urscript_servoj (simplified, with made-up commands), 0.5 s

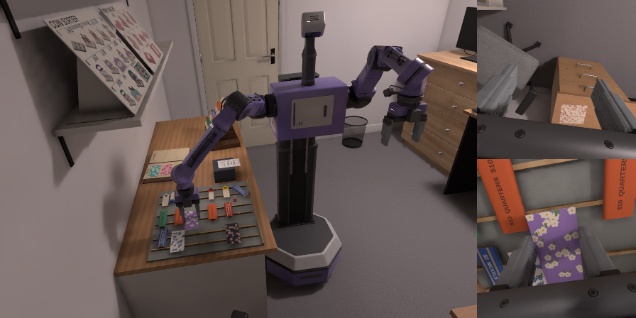R joints 118 18 -45 84 59 -55 -60, 416 -599 64, 0 0 -100, -5 100 0, 53. L joints 144 -4 15 54 30 -109 49, 589 139 410, 0 0 -100, 0 100 0, 94. Torso joints 739. Base. Camera 1396 -439 884, -86 5 -51, 11 99 -8
right: servoj([2.0653, 0.3171, -0.7877, 1.4680, 1.0376, -0.9658, -1.0531])
right: rq_move(110)
left: servoj([2.5107, -0.0703, 0.2558, 0.9459, 0.5191, -1.9065, 0.8621])
left: rq_move(0)
set_torso([0.739])
set_base([0.000, 0.000, 0.0000])

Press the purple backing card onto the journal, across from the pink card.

right: servoj([2.2430, 0.4109, -0.9509, 1.7258, 1.0476, -0.8668, -1.3872])
right: rq_move(117)
left: servoj([2.5106, -0.0708, 0.2561, 0.9444, 0.5199, -1.9081, 0.8633])
set_base([0.000, 0.000, -0.0001])
